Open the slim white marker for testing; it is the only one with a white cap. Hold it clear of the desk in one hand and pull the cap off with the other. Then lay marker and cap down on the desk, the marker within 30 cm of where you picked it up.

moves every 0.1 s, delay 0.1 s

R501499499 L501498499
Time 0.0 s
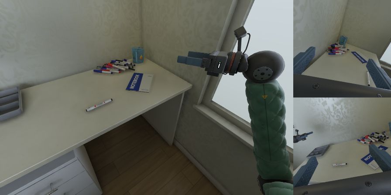C540 R531547361414507551552520583110e628651292 L342546368564507577577495436110e320508204

R494502500501498499500 L503501500500501502500
R483508503501495496500 L505504501499502504497
R469515506502492493500 L507509502498504508500
R458521508502488491494 L509513503497506510495
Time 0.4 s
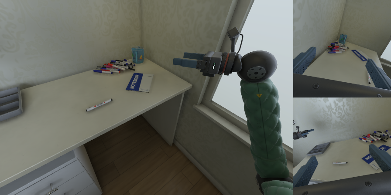C540 R525551363412511546547516587110e626650295 L344548369566512575575499434107e320507207

R452525509503486490500 L511516504497506512500
R450525509503485489489e477493527 L511515504497506512493
R451526509503485488500e475491528 L511515504497507513500
R452525508503485488494 L510515503496507512492
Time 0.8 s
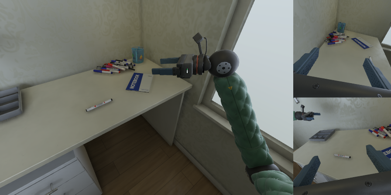C540 R504562367407524528530506595099e617647305 L348556371569527567568508427095e320501214

R454524508503485488500 L511515504496506512500
R455523508503484488493 L511515504497506512492
R458522508503484488500 L511515504497506513500
R459522507503484488493e471483530 L511515503497507513492e505484527
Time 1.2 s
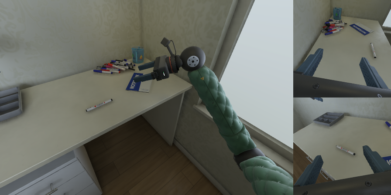C540 R484573371408539508508499600086e609640317 L352563373569542559559515421079e322494222

R462521506504485488500 L511514503497507512500
R463521506504485488494 L511515504497506512492
R464520506503485488500 L511515504497506512500
R466519506503485488495 L511515504496506512494
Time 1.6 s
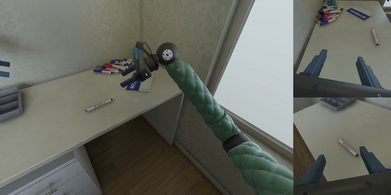C540 R469582374416554490485495599073e598632328 L357570375565556551548521415063e325487231

R468518506503484488500 L511516504496507513500
R470517506504484488496e466476524 L511516504497507513496
R472516504504485488500 L511515503497506512500
R473515503504485488500 L510515503497506512497e512483534
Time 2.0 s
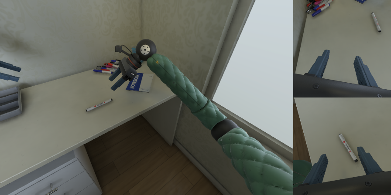C540 R455590376431568475462495592064e585621338 L361577377558570541536524410053e329480241

R477514504503485489500 L510514503497506512500
R479513504503486489500 L511514503497506512500
R483510503503488491500 L509512503497505510500
R488506501502491493500 L507508502498504507500
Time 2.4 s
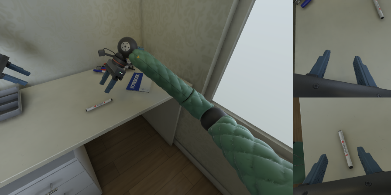C540 R446596378448579466444499583064e574611345 L365584379549580533524524406050e335472252

R494503500502494495500 L505504500499503504500
R498500499 L502500499500501502500
hold
hold
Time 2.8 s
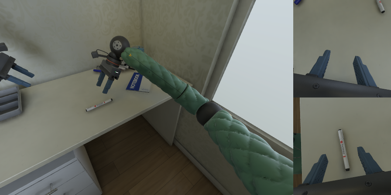C540 R445597378454581465439500579064e571608346 L366586379547583531521524405050e337470254

hold
hold
L501498499
R501497498 L501496498
hold
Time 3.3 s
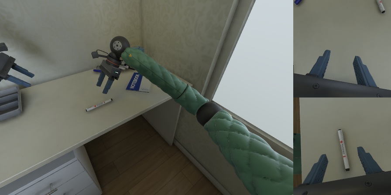C540 R445597378454581465439500579064e571608346 L366585379547583532521524405050e337470254

hold
hold
hold
R501509500501500499497
R501520500502500498476
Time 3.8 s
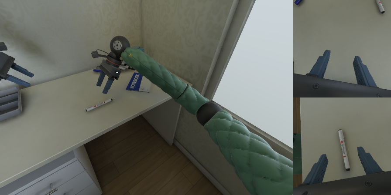C540 R445597378454581465439500579064e571608346 L366585379547583532521524405050e337470254

R502533500503500496500
R502537499503500495485e499513494
R502536499503500495500
R501527499503500497500
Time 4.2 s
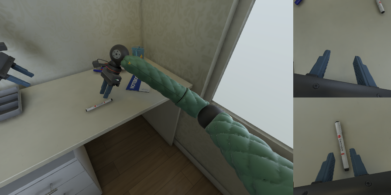C540 R445611378459585468439501579032e572613344 L366585379547583532521524405050e337470254

R501518499
R501510499
hold
hold
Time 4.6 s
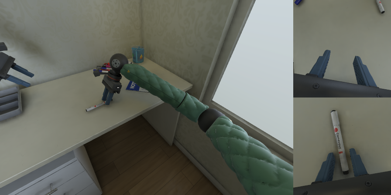C540 R445619378460587470439500579032e573615343 L366585379547583532521524405050e337470254

hold
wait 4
R501498499500500500468
hold
hold
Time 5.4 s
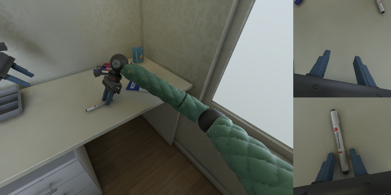C540 R445619378460587470439500579018e573615343 L366585379547583532521524405050e337470254

R500498499
hold
hold
R501494499501501500500 L507498500
R500486500502504501500 L519498503500500501500
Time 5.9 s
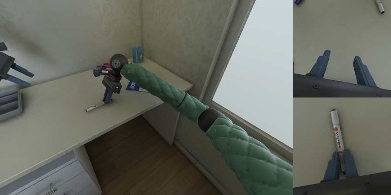C540 R445618378460587470440500580012e573614343 L367585379547583532521524405050e337470254

R498477502504508502500 L534498506500500501497
R496471505506512503500 L546499508500500502500e515489532
R491469510508515504500 L552502510500499502500e520487538
R486470516509517504500 L555505511500499502500e522488542
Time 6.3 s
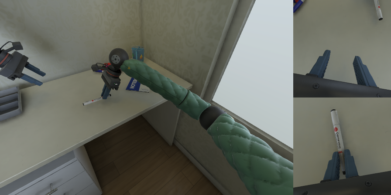C540 R443608381453587484453491588012e575611345 L384586383544584531521524405047e344464264

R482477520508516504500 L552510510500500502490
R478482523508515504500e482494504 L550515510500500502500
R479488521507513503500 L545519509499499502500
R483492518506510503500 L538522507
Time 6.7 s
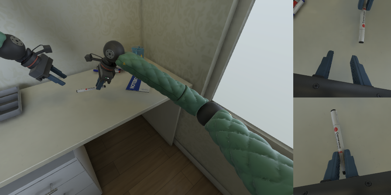C540 R434600390448585504473480594012e569607347 L404592388541586531521524405037e354459280

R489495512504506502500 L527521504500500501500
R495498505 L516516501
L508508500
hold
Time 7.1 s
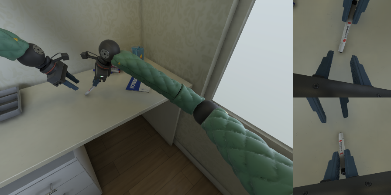C540 R431600393447584509479476595012e567606347 L412600389540586530521524405037e357461289

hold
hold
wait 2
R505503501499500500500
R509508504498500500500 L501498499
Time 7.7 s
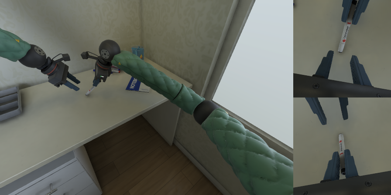C540 R431600393447584509479476595012e567607347 L412600389541586531521524405037e357461289

R513515509495500499500
R513520511491500498500
R511523510488500497500
R510525508487500497500
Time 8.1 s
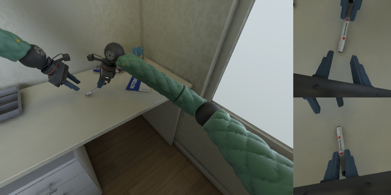C540 R436607398448586501478486597012e568609346 L412600389540586531521524405037e357461289

R507523505490500497500e491510496
R505520502493500498500 L500498499
R502514500
R502508499499500499520
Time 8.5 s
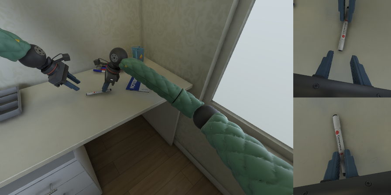C540 R438617400451587489478500598012e567612344 L412600389541586531521524405037e357461289

R501503499
hold
hold
R501498499
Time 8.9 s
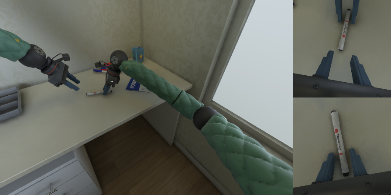C540 R439619400452587489478500598032e567612344 L412600389541586531521524405037e357461289

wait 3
R501498499500500501468
hold
hold
R500498499
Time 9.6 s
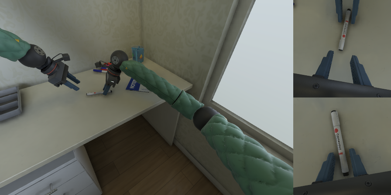C540 R439619400451587489478500598013e567613344 L412600389541586531521524405037e357461289

hold
hold
R501494499501500500500
R501487499502500500500
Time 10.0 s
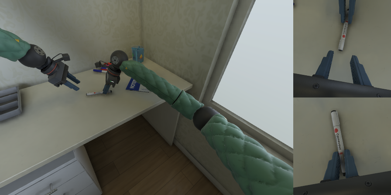C540 R439618400451587489478500598012e567613344 L412600389541586531521524405037e357461289

R501476498505500501500 L502498499
R501467496508500502500
R501464494510500502500 L502498499
R499466491513500503500e505492503
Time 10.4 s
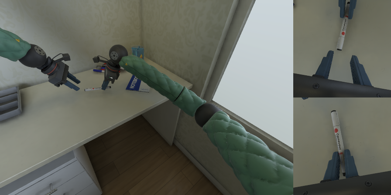C540 R439607399450586498478490597012e570608346 L412600389541586531521524405037e357461289

R494475488512501503500e501497501 L502498499
R487484487509500502500e494500500
R484492489505500501500
R485497492
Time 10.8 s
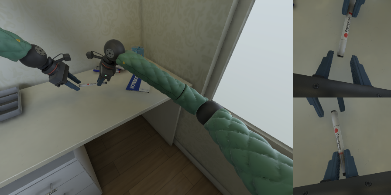C540 R434600394447584509479476595012e569607347 L412600389540586531521524405037e357461290

R489498495
L501497499
hold
L501498499
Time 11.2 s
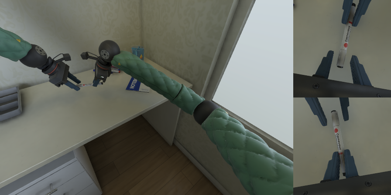C540 R431600393447584510479476595012e567606347 L413600389541586531521524405037e357461290

R501498499
hold
L501498499500500500463
hold
hold
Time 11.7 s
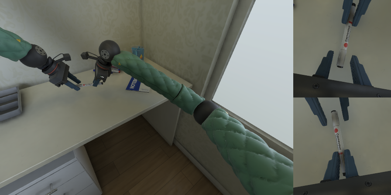C540 R431600393447584510479476595012e567606347 L413600389541586531521524405025e357461290

hold
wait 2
L500498499
L497498498
L492498497
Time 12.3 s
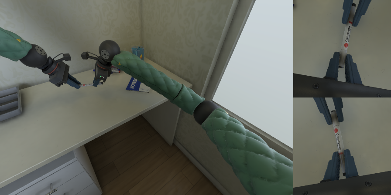C540 R431600393447584510479476595012e567606347 L413600389541586530521524405014e357461289

L487498496
L481498495
L479497494e490507495
L477498493e489508494
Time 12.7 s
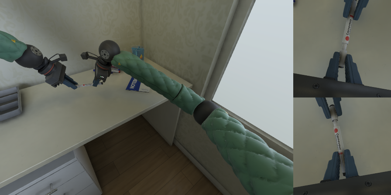C540 R431600393447584510479476595012e567606347 L407600388541586531521524405014e353462285

L478498494e489509495
L482499495
L490498497
hold
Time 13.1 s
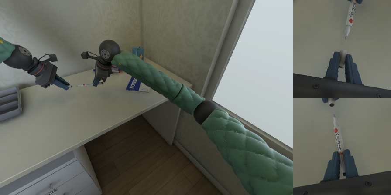C540 R431600393447584510479476595012e567606347 L398600386541586531521524405014e350464281

hold
hold
hold
R500504499498503500500 L500505499498496499500
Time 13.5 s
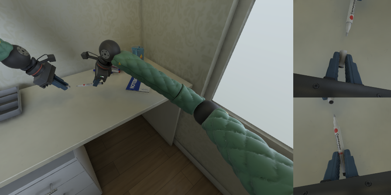C540 R431600393447584510479476595012e567606347 L398600386540586531521524405014e350463281

R500511499495507500500 L499512499496493498500
R499519500491511499500 L499519499493489497500
R499523500490513499500 L499522499491487496500
R499524499489514499500 L499524499490486496500
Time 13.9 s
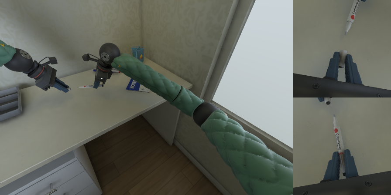C540 R431606394449586508490485598012e566610346 L398606386540587529532516407014e352465288

R500523499490514499500 L499524499490486496500
R500520499492511499500e491515493 L500520499492489497500
R501517499494507500500 L500516498495492498500
R500511499497504500500 L500511499498496499500
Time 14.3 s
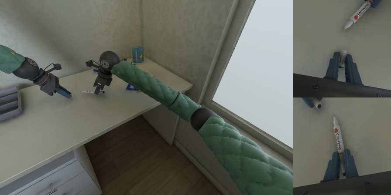C540 R431616394451587505507498600012e564616343 L397616386540588524549502413014e353468295

R500506499 L501507499
R500502499 L501502499500500500500
hold
hold
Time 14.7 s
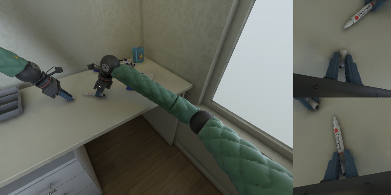C540 R430619394451587505510500600012e564617342 L397619386540588524551501414014e353470297

R501499499
R501499499500500499522 L501500499500500500520
hold
hold
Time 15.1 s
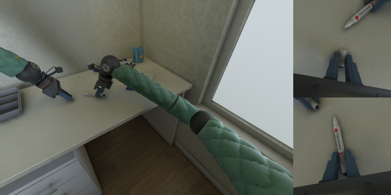C540 R431619394451587505510500600034e564617342 L397619386540588524551500414034e352470297

hold
R501497498
R501492499 L501493498
R502484499 L500485498e504496501
R504473498 L498473497e507488493
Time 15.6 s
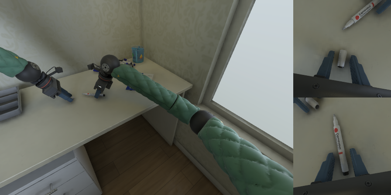C540 R431617394452587505510500600034e564616343 L397617386540588524551500414034e353468295

R508465498 L495464495
R513460498 L490460492
R518461497e505486506 L486461490
R517470497 L486469490e492497478
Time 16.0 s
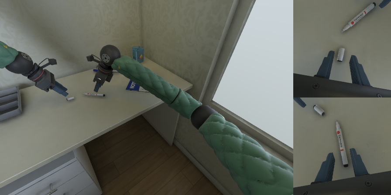C540 R434603393451587505510500600034e566609346 L393604384540588525551501414034e356460284

R514479498 L489479492e490503484
R509489500 L493489495
hold
hold
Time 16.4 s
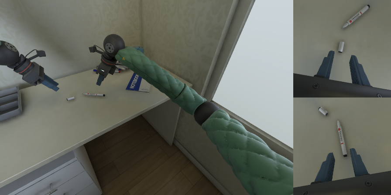C540 R439596393452587505510500600034e568607347 L389596382540588524551500414034e354459278

R500498498 L501498499
hold
hold
hold
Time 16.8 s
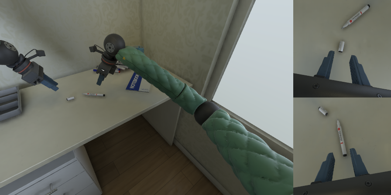C540 R439596393451587505510500600034e568607347 L389596382540588524551500414034e354459277

hold
R501498498
hold
hold
hold
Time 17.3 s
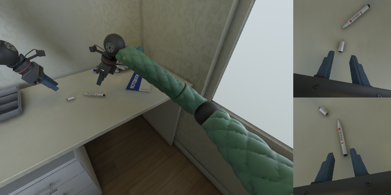C540 R439596393451587505510500600034e568607347 L389596382540588524551500414034e354459277

hold
hold
hold
hold
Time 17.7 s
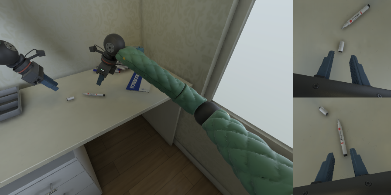C540 R439596393451587505510500600034e568607347 L389596382540588524551500414034e354459277

hold
hold
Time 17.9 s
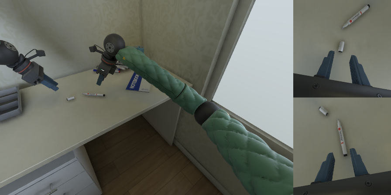C540 R439596393451587505510500600034e568607347 L389596382540588524551500414034e354459277

hold
hold
L501498499
done
